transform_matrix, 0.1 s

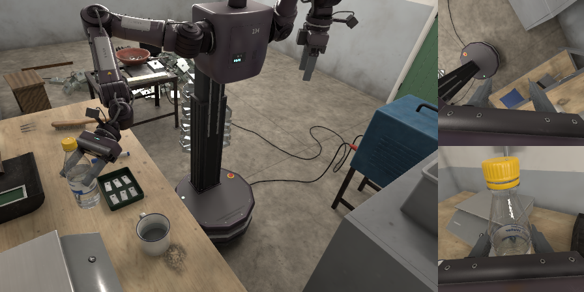R 352 -713 194, 51 -79 -34, -84 -54 0, 61. L 470 -59 395, 0 -1 -100, 77 -64 0, 66. Camera 951 -723 718, -62 47 -63, 57 82 6
right matrix: 0.183 -0.842 0.508 0.352 -0.288 -0.539 -0.791 -0.713 0.940 -0.001 -0.341 0.194; gripper: 0.061
left matrix: 0.639 0.769 -0.001 0.470 0.769 -0.639 -0.006 -0.059 -0.005 0.003 -1.000 0.395; gripper: 0.066

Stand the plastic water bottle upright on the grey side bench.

right matrix: 0.180 -0.847 0.500 0.348 -0.289 -0.531 -0.796 -0.723 0.940 -0.001 -0.341 0.159; gripper: 0.059
left matrix: 0.639 0.769 -0.001 0.470 0.769 -0.639 -0.006 -0.059 -0.005 0.003 -1.000 0.394
